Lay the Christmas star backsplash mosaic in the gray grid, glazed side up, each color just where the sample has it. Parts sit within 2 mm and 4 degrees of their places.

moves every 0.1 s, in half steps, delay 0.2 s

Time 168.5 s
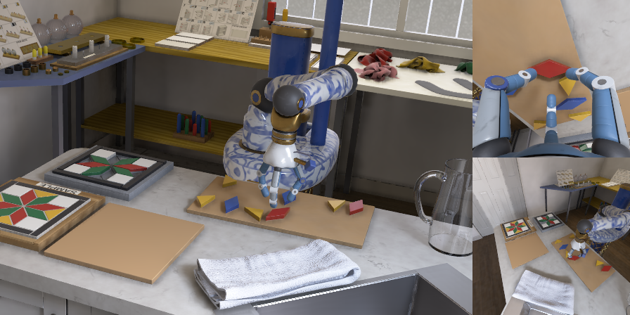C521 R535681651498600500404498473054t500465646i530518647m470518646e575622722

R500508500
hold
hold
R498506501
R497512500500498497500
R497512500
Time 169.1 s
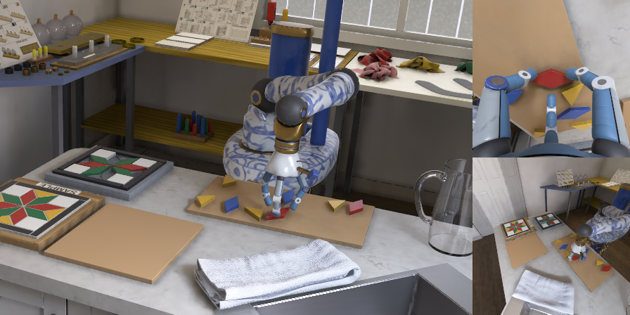C521 R535685651499600499404499473054t500465646i530518647m470518646e576624722

R497512500
hold
R500502500
Rt500502500i497498500m502498500
Rt500505500i495497500m504497500
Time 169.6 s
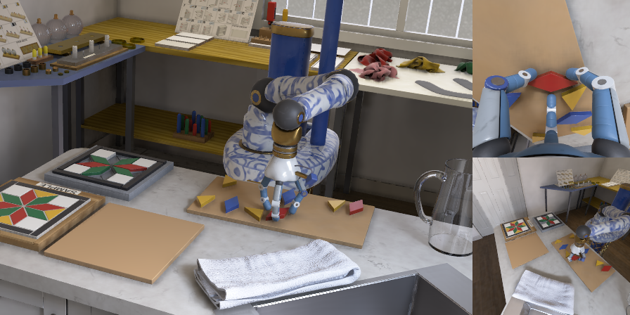C521 R535687651500600500404500472054t500465646i530518647m470518646e576624721

hold
Rt500505500i495497500m504498500
Rt500505500i495497500m504498500
Rt500505500i495497500m504498500
Rt500501500i498499499m501499500
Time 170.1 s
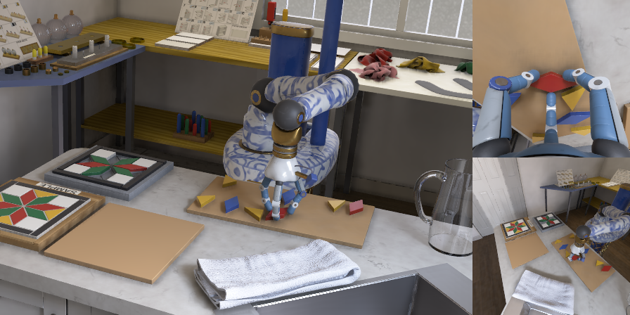C521 R535687651500600499404500472041t500472647i524514647m475515647e576624721

Rt500503499i495497498m505497498
Rt500504498i493496497m507496497
Rt500506498i492495497m508496497
hold
Ri493496498
Ri493497498m507496498
R500496500
R500484500
R497468503
R481454511500498500500
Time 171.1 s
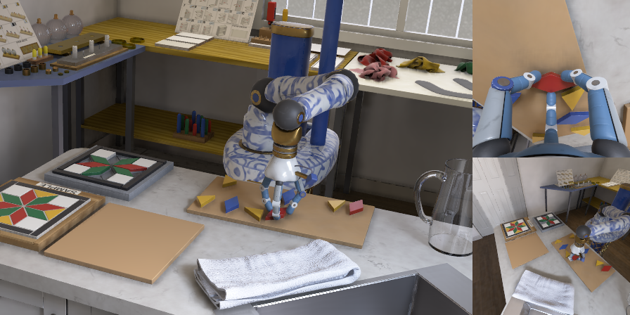C521 R535687651500600500404500472039t500473646i523513647m475514647e576624721

R462446523500494500500e490474506
R438456535500490500500
R420472545500484500500
R411484551500482500500e476472500
R408490553501480502500e473478497
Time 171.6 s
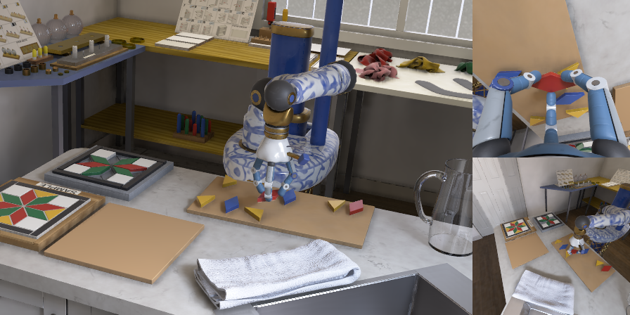C521 R522675658500600499406500465039t500473646i523513647m475514647e572616723

R410494552501480502500e468480494
R410496552501480502500e464480492
R407498552501480502500e460480490
R407500552501482502500e454480490
R408500553501482502500e451482490
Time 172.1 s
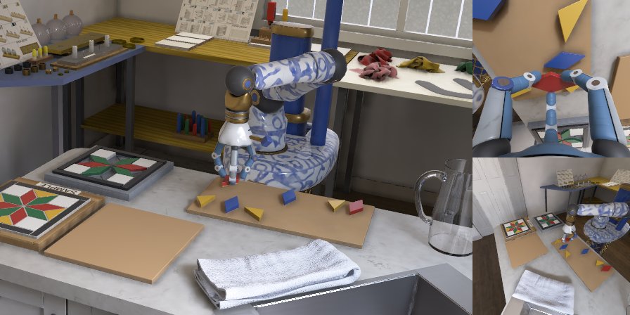C521 R499674672500600499414500449039t500473646i523513647m475514647e563609722

R410498552500480500500e447484491
R410498552501480502500e443484489
R408500553501480502500e438486490
R410500552500480500500e435488493
R410498552501482502500e432490495
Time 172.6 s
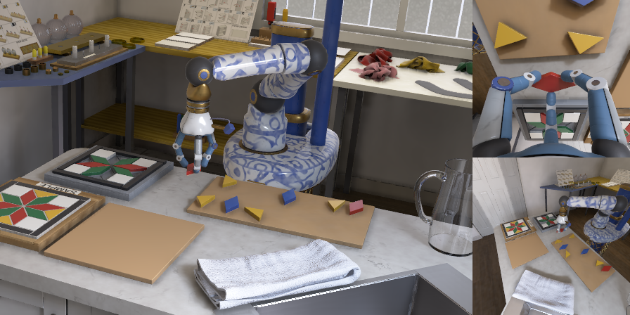C521 R472674688500600500426500433039t500473646i523513647m475514647e547605719

R407498552501482502500e429492495
R410500552500480500500e426494498
R410500552498480501500e425496502
R410500552500482503500i493498497m507495497e425502505
R411504551501482502500e423506506
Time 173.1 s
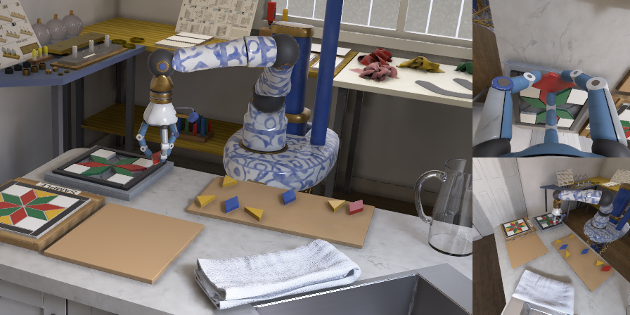C521 R447674703500600500440500420039t500473646i523513647m475514647e526603719

R411508551501482502500e419508507
R414514548498486501500e423514509
R425522544498490501500
R451530529
R481532511
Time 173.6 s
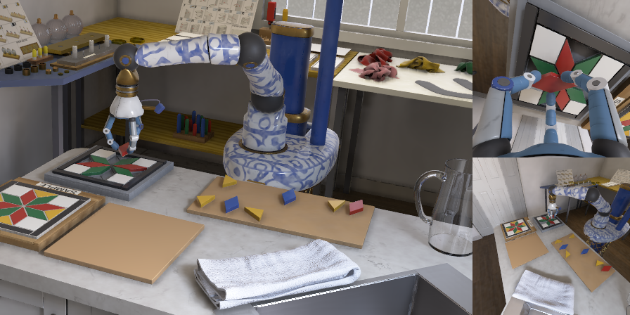C521 R425677716500600500451500413039t500473646i522514646m475514647e504606721

R497520503
R500506500
Ri495497499m508497498
hold
R500500500500498500500
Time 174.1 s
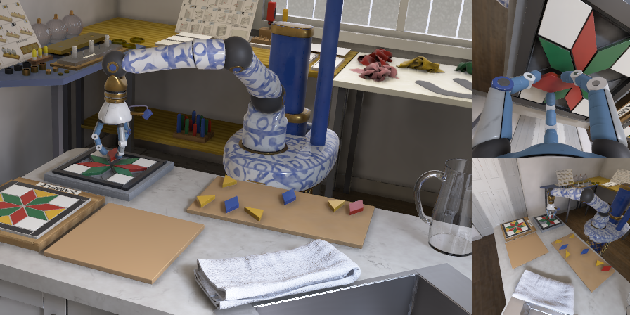C521 R421682719500600500452500412039t500473646i522514646m475514647e502608721

R501504502500496500500m509495497
R503506500500496500500
R503508500500496500500
R500510500
R500506500t500504499m506496498
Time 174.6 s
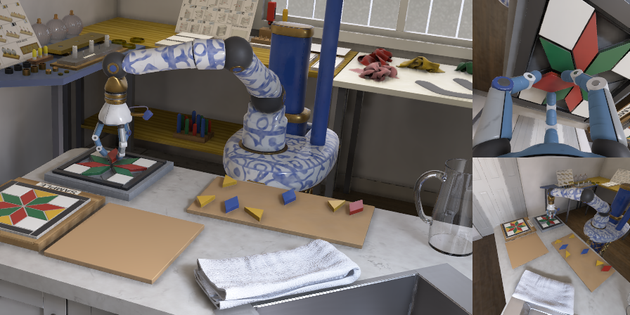C521 R421683719499600500455500411039t500473646i523514647m475514647e502608721

Rt500503499i495498499m505497498
hold
Rm507496498
Rt500502499i496499499m505497498
Rt500501500i499500500m502499500
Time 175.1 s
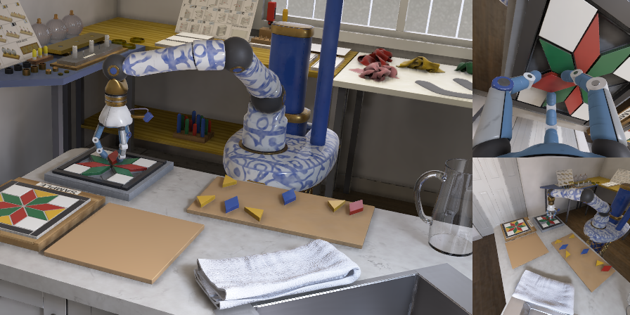C521 R421684719500600500455500411040t500473646i523514647m475514647e502608721

Rt500499500i501500500m499500500
Rt500499500i501501500m499501500
R500500500t500498500i502501500m498501500
Rt500498500i503502500m498501500
Rt500496500i505503500m497502500
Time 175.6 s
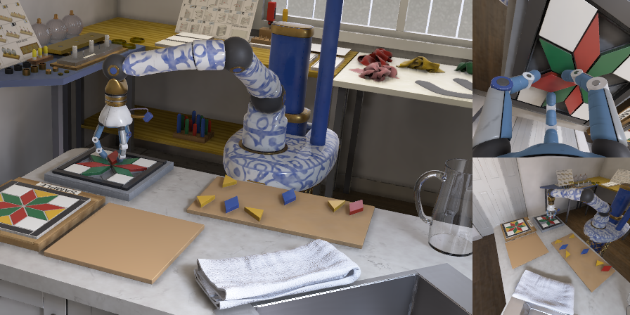C521 R421684719500600500455500411043t500471647i524514647m474515647e502608721

Ri505503500
Ri505502500
Rt500499500i503502499
Ri502501499
Ri500500499
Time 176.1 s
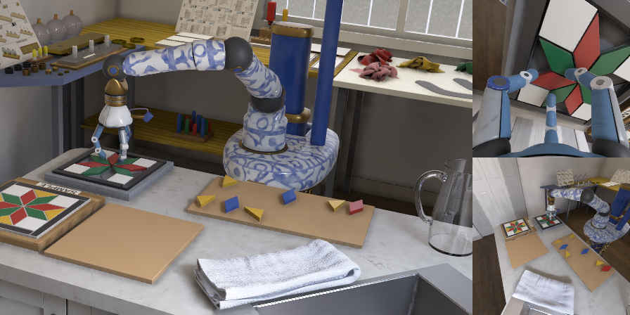C521 R421684719500600500455500411052t500467647i530517647m471517647e502608721

Ri499499500
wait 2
R500482500
R504466499t500498500i501501500m499501500
R535460491e536482498
R566460482500498500500
R587470475500494500500
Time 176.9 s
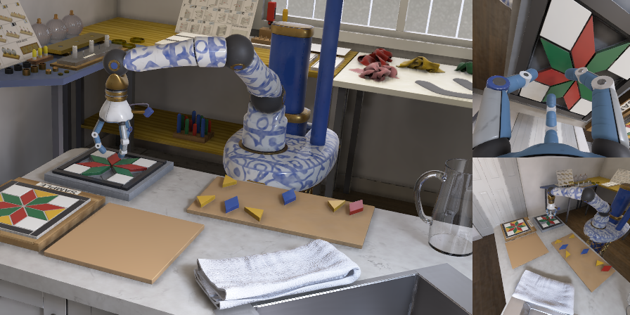C521 R424678718499600500455500411053t500466647i530517646m470518647e505605721

R597484474502492499500e589470505
R603492472502492499500e593478506
R603496472502490499500e590480512
R601498473502490499500e587482517
R601498470502490499500e585486522
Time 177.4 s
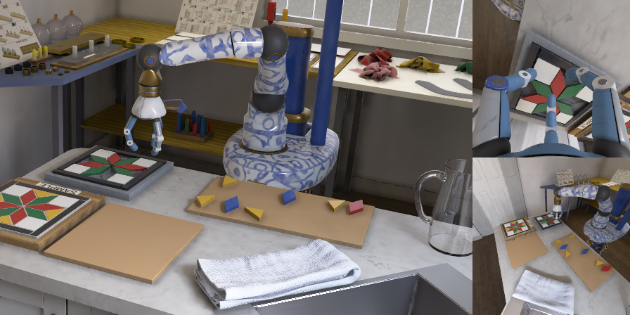C521 R450674710499600500462500407054t500465647i531518646m470518647e530597723

R603500469502490499500e583490526
R603500472500490497500e579492530
R603500472500490497500e576494532
R603500472499490498500e574498534
R603500472500490500500e570502535
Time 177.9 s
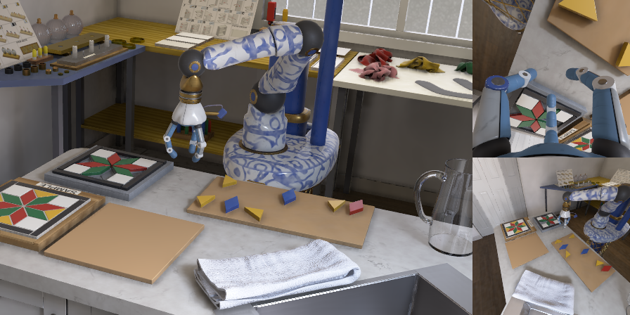C521 R478674702499600500471500404054t500465647i531518646m470518647e553594730

R601500473502490499500e564504534
R603500472500490497500e560506535
R601500470499490498500e556510536
R601500470499490498500e551512535
R603500472500492497500e547512533
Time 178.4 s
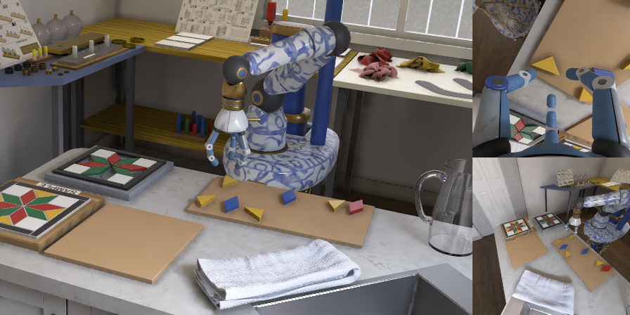C521 R507674693499600500480500402054t500465647i531518646m470518647e572596741

R601500473502492499500e542512533
R601500470500490500500e539514530
R601500470499490498500e536516527
R603500472500490497500e531516523
R601500473499490498500e527516519
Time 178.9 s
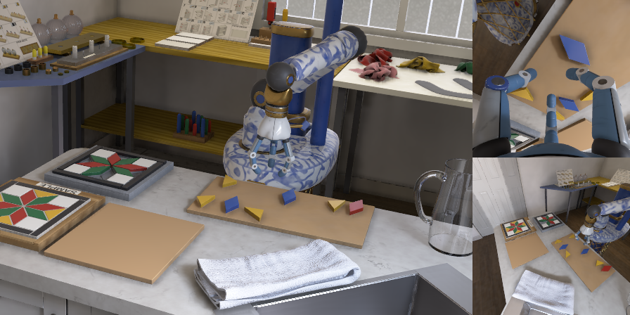C521 R535674685499600500489500401054t500465647i531518646m470518647e585600749

R600500472499490498500e524518516
R601500470499490498500e522520510
R601504470499490498500e521522506
R603506472499490498500e518522500
R600510472500490497500e516526494
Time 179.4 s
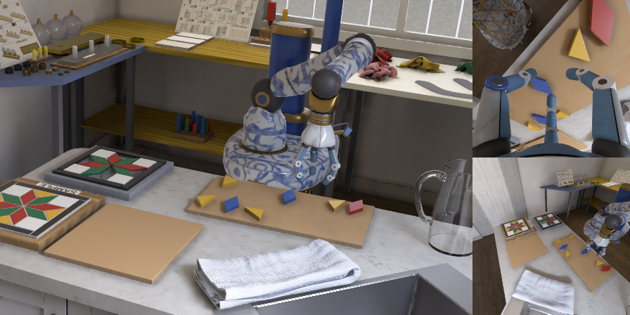C521 R566674675499600499499499400054t500465647i531518646m470518647e592606753

R593520472500494497500e515530490
R580532476499496498500e514532488
R551538485e512526492
R516536494e509518495
R502522499
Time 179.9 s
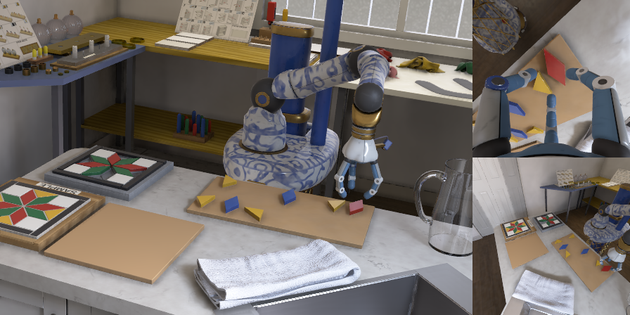C521 R586681670499600500504500400054t500465647i531518646m470518647e596614751

hold
hold
hold
R499506498
R499514498500502500500
R497518500
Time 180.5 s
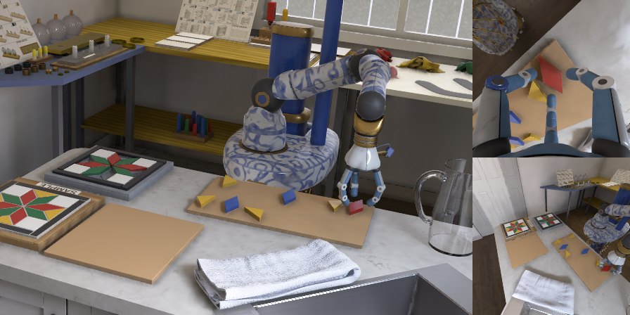C521 R586684669500600499504499400054t500465647i531518646m470518647e597616750

R498516501500502500500
hold
R500502500
Rt500503500i498499500m503498500
Rt500505500i496498500m505497500
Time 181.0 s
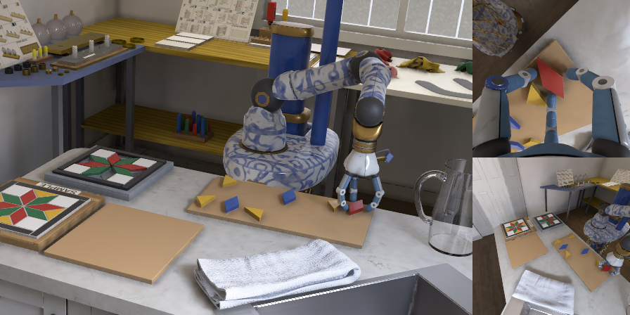C521 R586688669500600499502499400054t500465647i531518646m470518647e597617750

Rt500505500
Rt500505500i496498500m505497500
Rt500505500i496498500m505497500
Rt500505500i496498500m505497500
Rt500503500i501500500m503498499
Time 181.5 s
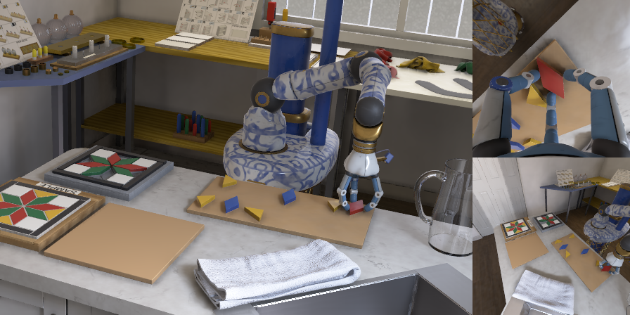C521 R586688669500600499502499400042t500472647i526515646m476514647e597617750

Rt500503499i496497499m505497498
Rt500504498i494496498m507496497
Rt500506498i492495497m507496497
hold
hold
R498482501i493496498
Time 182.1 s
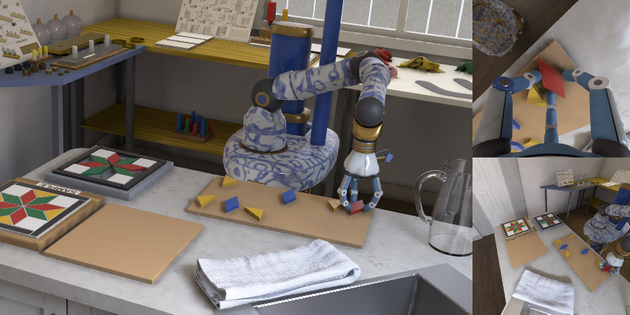C521 R586688669500600499502499400039t500474647i526515646m478513647e597617750

R496464501
R476452503i492496498m507497498
R449448505500498500500e483470502
R423456509500494500500e479470500
R406472513500492500500e475468495
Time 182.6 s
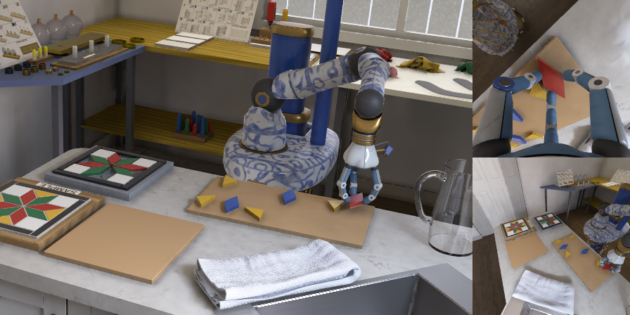C521 R580678670500600499503499400038t500474647i525515647m478513647e594611751

R397486513500492500500e474472491
R394492512501490502500e473476484
R396496514501490502500e470476481
R396498514501490502500e466478479
R396498514500490500500e463480476
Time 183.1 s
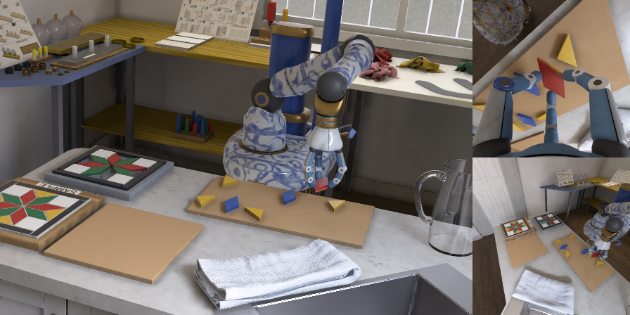C521 R556674674500600499511499401038t500474647i525515647m478513647e587603748

R396498511500490500500e461482473
R397498513500490503500e459484472
R397500513500490503500e458486470
R398500514501492502500e453488467
R397498513501492502500e447488467
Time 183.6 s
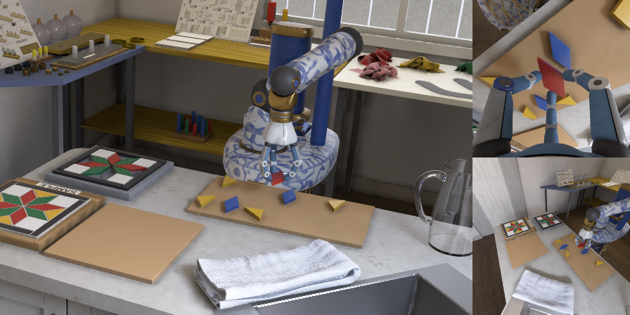C521 R527674678500600499521499402038t500474647i525515647m478513647e575598741

R396498514500490503500e444490466
R397498513498490501500e443494468
R397500513500490500500e439498466
R394500512501490502500e436500466
R397498513500490503500e434500470
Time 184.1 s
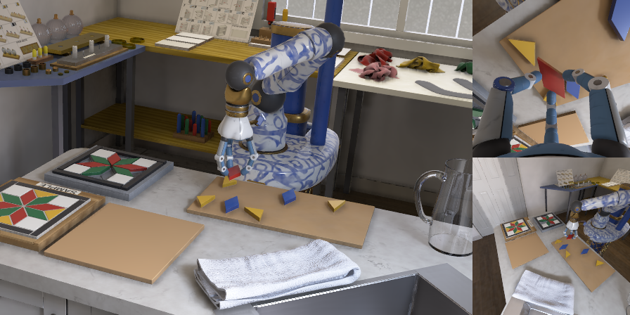C521 R499674682500600499529499404038t500474647i525515647m478513647e559596731

R399498511498490501500e433504471
R397498513498490501500e427508471
R396500514498492501500e424510473
R398500514500492500500e422514478
R397498513500490500500i492495497m507498498e419518480
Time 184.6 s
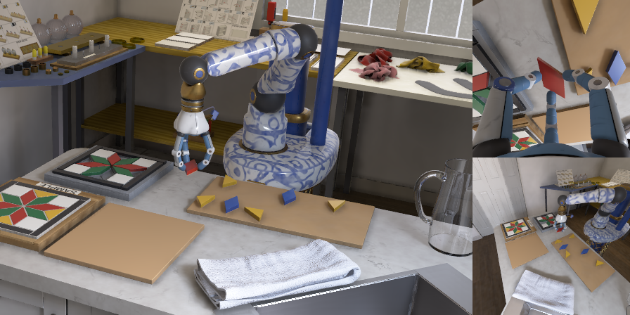C521 R470674686500600500539500408038t500474647i525515647m478513647e538598723

R394500512498490501500e417520484
R397502513498490501500e417524490
R398504514500490503500e414528493
R400508513500492503500e415532497
R404514512498494501500e413536501
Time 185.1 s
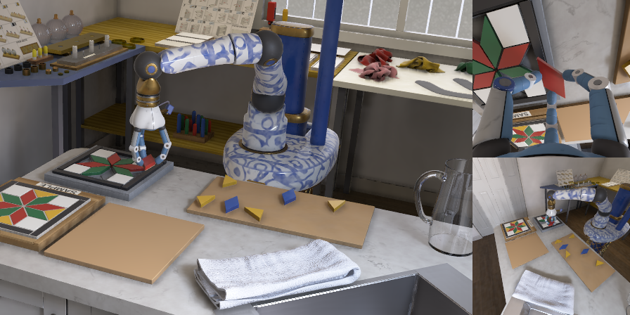C521 R438674690500600500548501412038t500474647i526515647m478514647e514604719

R414522511e420538503
R444530506498498501500e450530501
R476532503e480520496
R494520500
hold
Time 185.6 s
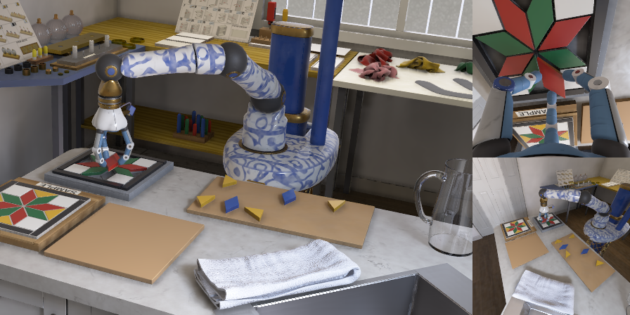C521 R420680693500600500551500414038t500474647i526515647m478514647e497613720

hold
hold
R502504499498502501500
R502508499
R502510499
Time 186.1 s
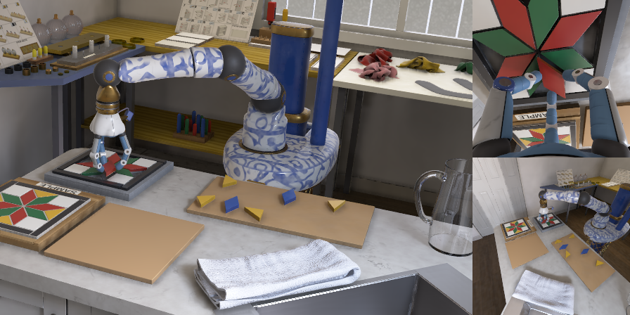C521 R420682693499600499551500414038t500474647i526515647m478514647e497613719

R500510500
hold
hold
hold
Rt500502499i496498498m503499499
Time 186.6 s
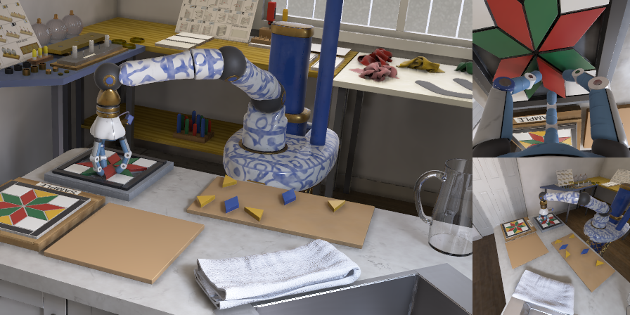C521 R420684693499600499550500414038t500474647i526515647m478514647e498614719

Rt500499500i499500500m501500500
Ri501500500m499501500
Rt500498500i501501500m498501500
Rt500498500i502501500m498501500
Rt500497500i502501500m497502500
Rt500493500i505503500m494503500
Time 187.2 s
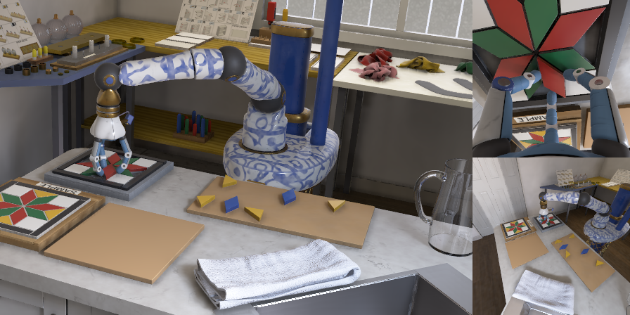C521 R420684693499600499550500414043t500472647i527516647m476515647e498614719

Rt500494500i503502500
Ri501501500
hold
hold
hold
R500486500
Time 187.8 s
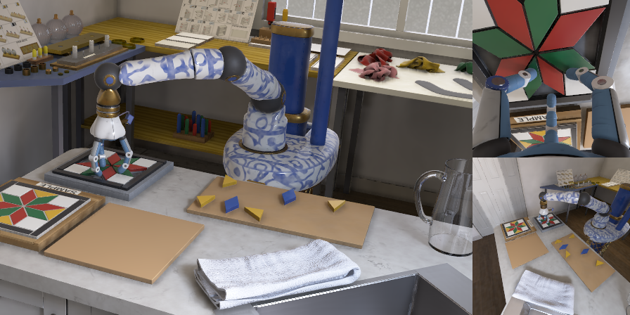C521 R420684693499600499550500414054t500465647i530518647m471518647e498614719

R504470499t500503500i497498500m503498500
R526460490500504500500t500506500i495497500m505496500
R553460478502510499500
R574470470502516499500t500502499i497498499m503498499e563478490
R588482464500518500500t500506498i492495497m508496497e577480488
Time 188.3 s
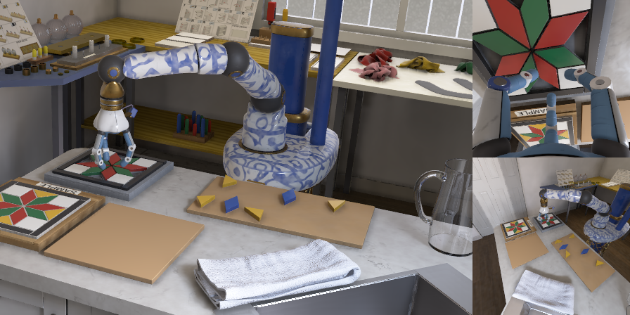C521 R426676690499600499547500412045t500470647i527516647m474515647e502610719

R593490461500520500500t500501500i499499500m501500500e580484491
R595494463502522499500e575488495
R593496461502522499500e571490496
R593498461502522499500e571494499
R595502463499522498500e568500499
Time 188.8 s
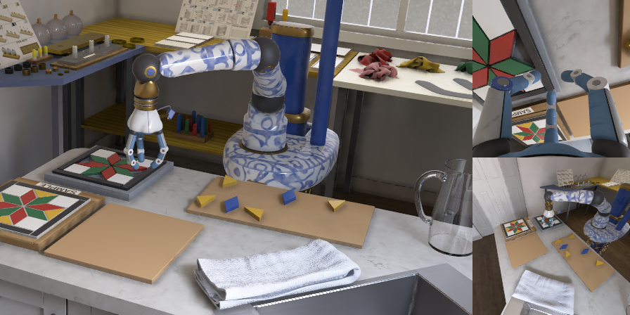C521 R451674679498600500529500404040t500472647i524514647m477514647e524605717

R595504463499522498500
R593508461502522499500
R589514462502522499500
R583526465500518497500e554518498
R573534471499514498500
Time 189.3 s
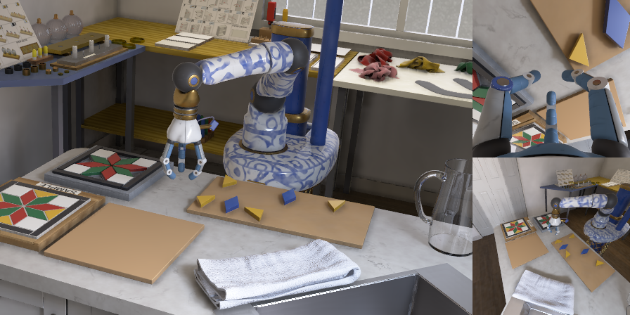C521 R476676668499600500508500400040t500472647i524514647m476514647e542606718

R541538483500508500500
R515536495
R502522499
hold
R498500501
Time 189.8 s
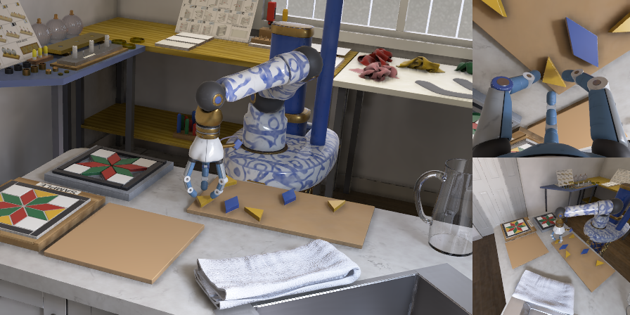C521 R487684664499600500501500400040t500472647i524514647m476514647e549610716

hold
hold
R500506500
R498512501
R500514503
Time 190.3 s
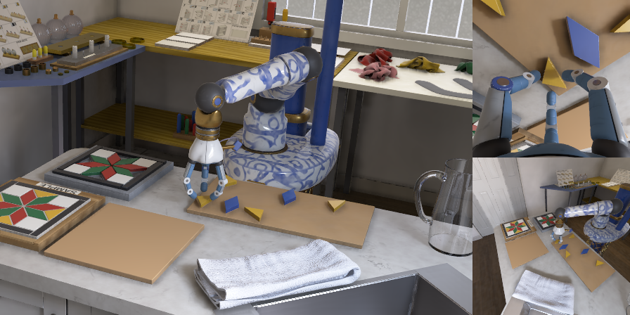C521 R486685664499600500501500400040t500472647i524514647m476514647e549610716

R500512503499498498500
R500508500
R500502500500500500500
hold
Rt500503500i497498500m503498500
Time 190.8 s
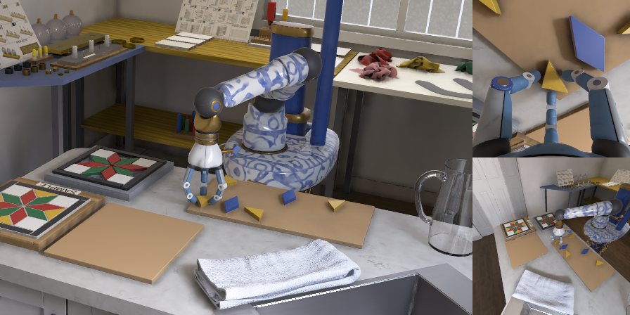C521 R486688664500600499502499400040t500472647i524514647m476514647e548611716

Rt500505500i495497500m505497500
Rt500505500
Rt500505500i495497500m505497500
Rt500505500i495497500m505497500
Rt500505500i495497500m502498500
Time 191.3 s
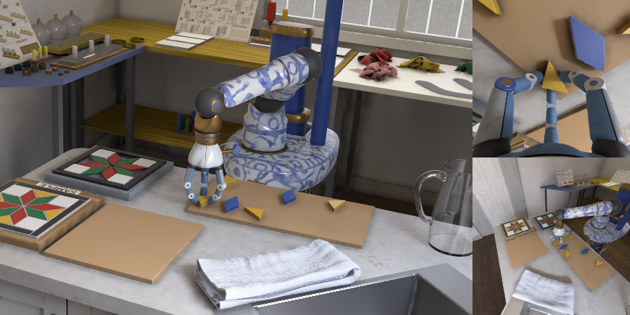C521 R486688664500600499502499400030t500477647i520511647m481511647e549610716

Rt500502499i497498498m503498498
Rt500504498i492496496m508496496
Rt500505497
hold
hold
R500486500
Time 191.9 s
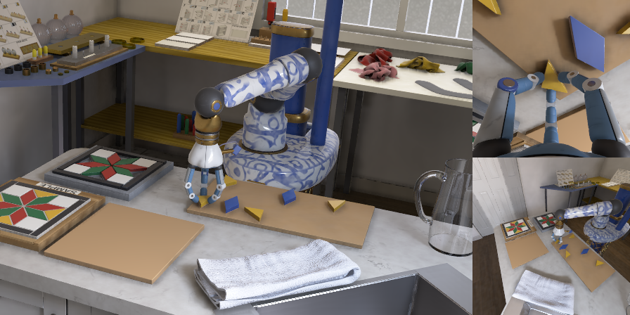C521 R486688664500600499502499400026t500479646i519510647m482510647e549611716

R497468503
R485452510e494484508
R472446519500498500500e487480509
R448454535500494500500e472476511
R427468550500492500500e461478507
